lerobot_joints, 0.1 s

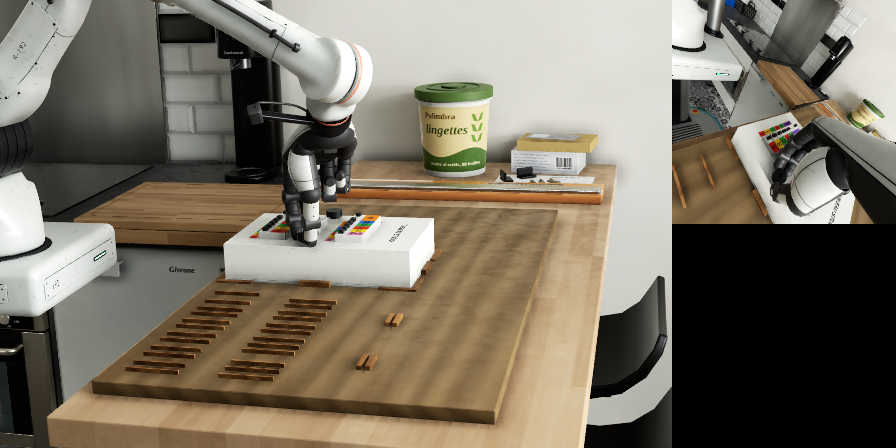R joints 7 32 86 -2 103 -164, 577 33 101, -1 -1 -100, -45 90 0, 20, tips 21 46 177, 34 87 178, 9 87 178, -14 57 93, -30 56 84. Torso joints 582. Base. Camera 1034 -1577 544, -24 94 -25, 97 24 -4
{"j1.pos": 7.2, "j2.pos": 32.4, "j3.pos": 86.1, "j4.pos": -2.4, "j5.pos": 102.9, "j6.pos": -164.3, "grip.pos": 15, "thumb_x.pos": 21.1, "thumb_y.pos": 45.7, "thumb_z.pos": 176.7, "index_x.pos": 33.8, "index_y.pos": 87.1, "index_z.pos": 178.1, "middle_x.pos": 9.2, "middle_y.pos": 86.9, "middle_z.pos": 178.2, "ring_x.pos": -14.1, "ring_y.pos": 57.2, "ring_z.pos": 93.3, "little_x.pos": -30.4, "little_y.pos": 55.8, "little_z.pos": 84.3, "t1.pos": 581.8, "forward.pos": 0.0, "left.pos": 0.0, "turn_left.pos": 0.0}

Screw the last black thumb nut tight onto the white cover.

{"j1.pos": 9.5, "j2.pos": 27.7, "j3.pos": 93.5, "j4.pos": 8.2, "j5.pos": 91.2, "j6.pos": -150.2, "grip.pos": 3, "thumb_x.pos": 22.1, "thumb_y.pos": 58.2, "thumb_z.pos": 173.6, "index_x.pos": 32.7, "index_y.pos": 80.4, "index_z.pos": 176.9, "middle_x.pos": 9.2, "middle_y.pos": 83.3, "middle_z.pos": 176.3, "ring_x.pos": -14.1, "ring_y.pos": 57.2, "ring_z.pos": 89.6, "little_x.pos": -29.5, "little_y.pos": 56.8, "little_z.pos": 80.6, "t1.pos": 581.8, "forward.pos": 0.1, "left.pos": -0.1, "turn_left.pos": 0.0}
